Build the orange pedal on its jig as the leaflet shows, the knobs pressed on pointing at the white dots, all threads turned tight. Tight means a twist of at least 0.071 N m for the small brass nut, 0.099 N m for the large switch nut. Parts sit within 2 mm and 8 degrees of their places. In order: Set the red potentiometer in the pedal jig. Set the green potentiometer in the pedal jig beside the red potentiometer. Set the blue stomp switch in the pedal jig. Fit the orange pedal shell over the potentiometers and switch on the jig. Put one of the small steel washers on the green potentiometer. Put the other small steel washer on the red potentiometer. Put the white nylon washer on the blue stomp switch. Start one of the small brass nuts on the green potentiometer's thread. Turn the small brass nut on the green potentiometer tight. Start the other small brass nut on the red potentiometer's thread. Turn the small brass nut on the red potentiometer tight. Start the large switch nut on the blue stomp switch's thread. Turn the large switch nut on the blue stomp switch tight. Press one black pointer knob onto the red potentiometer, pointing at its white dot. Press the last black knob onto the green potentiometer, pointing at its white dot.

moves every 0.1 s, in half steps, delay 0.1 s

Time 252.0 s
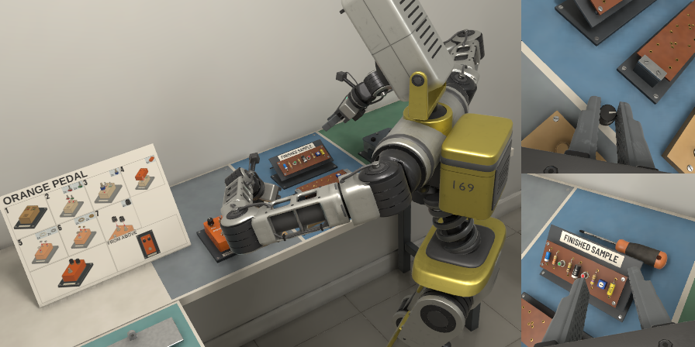C532 R520708640433568530541500591040e626661644 L475735588534571562587501451017e464680483

L464484488499444498500e495468477
L465484487499446498500e499486479
L463486486499444498500
L460484485500442500500
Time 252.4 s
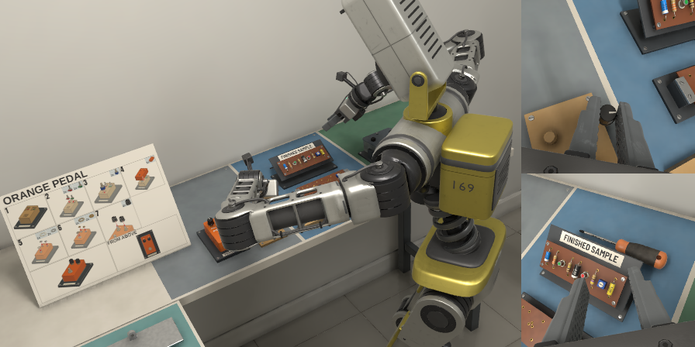C532 R520708640433568530541500591040e626661644 L466731585502571570600501496017e463673477

L459482484500440500500
L457482480500438500500
L458482479501438502500
L460484478501438502500
